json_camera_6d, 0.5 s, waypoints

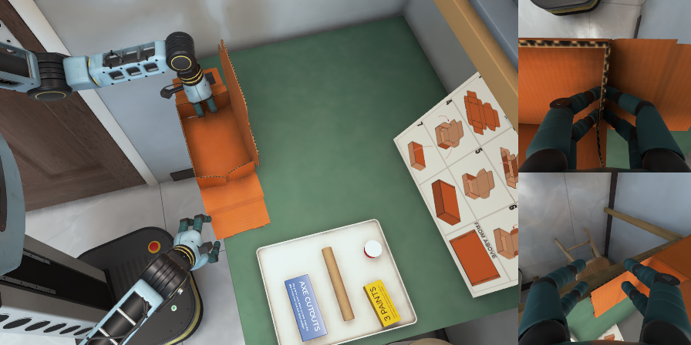R -130 150 927, 21 -20 96, -30 -94 -13, 50, tips 18 -33 131, 19 33 131, -19 33 131, -19 -33 131. L -144 -178 1069, 16 44 89, -30 -83 47, 0, tips 19 5 129, 19 -8 130, -19 -10 130, -19 4 129. Base. Camera 901, -4 -43 -90
{"right": {"position": [-0.130, 0.150, 0.927], "rotation": [-0.929, 0.261, 0.260, -0.302, -0.944, -0.131], "gripper": 0.050, "thumb": [0.018, -0.033, 0.131], "index": [0.019, 0.033, 0.131], "middle": [-0.019, 0.033, 0.131], "ring": [-0.019, -0.033, 0.131]}, "left": {"position": [-0.144, -0.178, 1.069], "rotation": [-0.939, 0.343, 0.000, -0.304, -0.832, 0.465], "gripper": 0.000, "thumb": [0.019, 0.005, 0.129], "index": [0.019, -0.008, 0.130], "middle": [-0.019, -0.010, 0.130], "ring": [-0.019, 0.004, 0.129]}, "base": [0.000, 0.000, 0.000]}

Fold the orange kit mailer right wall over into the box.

{"right": {"position": [-0.122, 0.086, 0.887], "rotation": [-0.958, 0.227, 0.176, -0.245, -0.965, -0.090], "gripper": 0.050, "thumb": [0.018, -0.033, 0.131], "index": [0.019, 0.033, 0.131], "middle": [-0.019, 0.033, 0.131], "ring": [-0.019, -0.034, 0.131]}, "left": {"position": [-0.145, -0.173, 1.078], "rotation": [-0.937, 0.348, 0.011, -0.303, -0.832, 0.465], "gripper": 0.000, "thumb": [0.018, -0.003, 0.126], "index": [0.019, 0.008, 0.123], "middle": [-0.019, 0.002, 0.124], "ring": [-0.019, -0.008, 0.123]}, "base": [0.000, 0.000, 0.000]}
